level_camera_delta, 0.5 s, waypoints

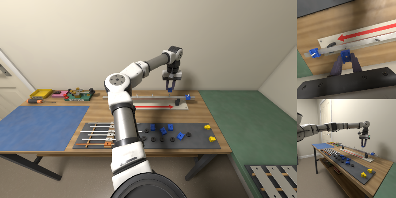R 142 424 582, 1 100 0, -100 1 1, 26. Base. Head 0 42. Camera 1368, 0 67 74, 100 0 0

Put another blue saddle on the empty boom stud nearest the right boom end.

R500508487500500500491 B500500500
